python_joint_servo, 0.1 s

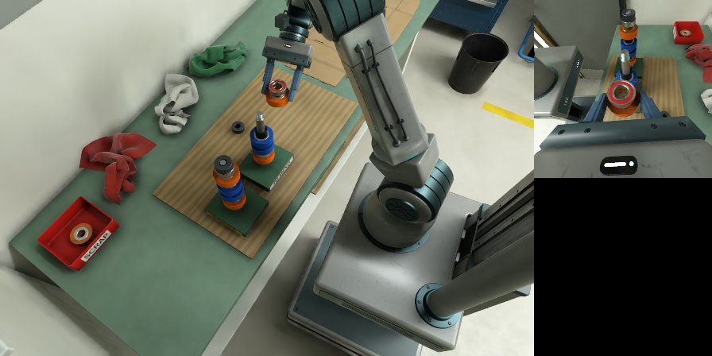R joints 8 30 -40 107 44 98 21, 419 -130 1040, -6 77 -64, 100 7 0, 56. Torso joints 510. Base. Camera 142 404 1693, 26 -42 -87, -89 -44 -6
arm.servo_j([0.142, 0.524, -0.697, 1.875, 0.772, 1.714, 0.359])
arm.gripper.move(0.056)
torso.move(0.510)
base.move(0.000, 0.000, 0.000)

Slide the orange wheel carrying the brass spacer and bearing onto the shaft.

arm.servo_j([0.064, 0.417, -0.696, 1.870, 0.778, 1.740, 0.493])
arm.gripper.move(0.046)
